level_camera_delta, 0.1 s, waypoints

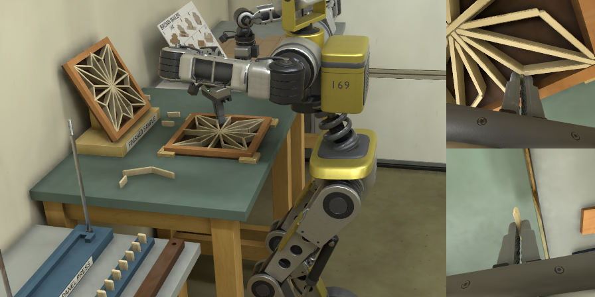R 35 750 2124, 0 100 0, 30 0 95, 5. L -58 790 1864, 9 99 5, -48 0 88, 5. Base. Camera 815, -3 43 90, 100 6 0

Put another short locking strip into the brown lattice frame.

R500500500500500500495 L500501501501501499510 B501500500
